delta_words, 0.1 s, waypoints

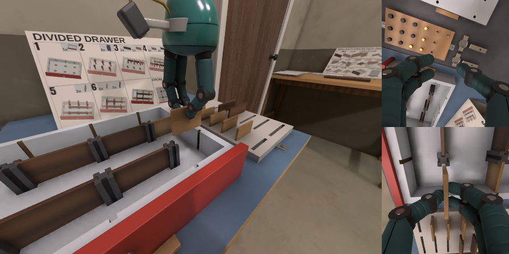R -6 87 214, -3 100 3, -64 -4 76, 0, tips 0 -8 145, 12 9 146, -12 8 147. L -460 -45 -29, 1 100 0, -81 0 58, 31, tips 0 25 145, 12 -23 147, -12 -23 147. Base. Head -30 30. Camera 190, 0 50 87, 100 0 0

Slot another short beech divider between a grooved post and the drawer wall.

R left 1 down 5 tipaway 0t500521487i500483492m500482491 L away 1 open 1t500501500i500499500m500499500 B500500500 E500500
